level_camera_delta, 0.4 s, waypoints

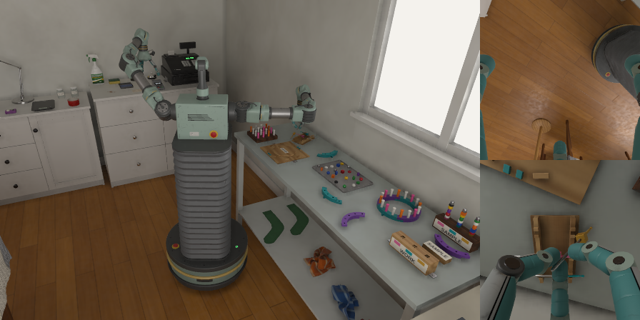R 408 931 2133, 0 100 0, -29 0 96, 8, tips 0 -9 147, 16 9 146, -8 4 147. L -609 645 2302, 0 100 0, 100 0 1, 142, tips 0 82 147, 71 -41 147, -71 -41 147. Base. Camera 1044, 1 49 87, 100 -2 0

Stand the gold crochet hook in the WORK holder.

R490492508499499500499t500500500i500500500m500500500 L500500500500500500500 B500500500
